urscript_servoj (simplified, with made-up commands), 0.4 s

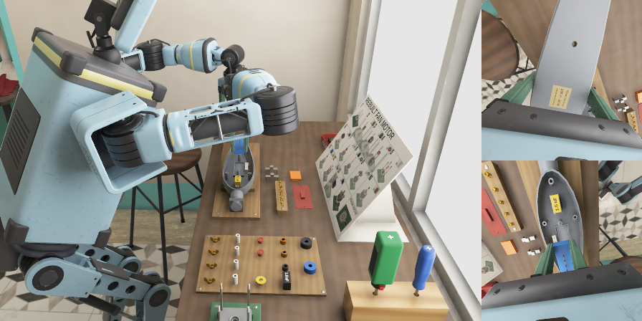R joints 130 31 -101 109 -83 82 22, 460 -113 114, -1 -1 -100, -81 58 0, 29. L joints 120 22 -87 75 -91 93 -114, 594 121 128, 0 1 -100, 22 -98 -1, 100. Torso joints 375. Base. Camera -187 -1049 716, 50 71 -49, 82 -57 0
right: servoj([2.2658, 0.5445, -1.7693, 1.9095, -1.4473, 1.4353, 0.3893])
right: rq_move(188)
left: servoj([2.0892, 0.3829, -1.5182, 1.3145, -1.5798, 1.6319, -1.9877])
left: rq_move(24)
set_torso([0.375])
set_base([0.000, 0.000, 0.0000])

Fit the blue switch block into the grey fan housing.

right: servoj([2.2680, 0.5469, -1.7690, 1.9158, -1.4469, 1.4362, 0.3932])
right: rq_move(254)
left: servoj([2.0908, 0.3866, -1.5165, 1.3235, -1.5786, 1.6327, -1.9815])
left: rq_move(46)
set_base([-0.005, -0.001, -0.0148])
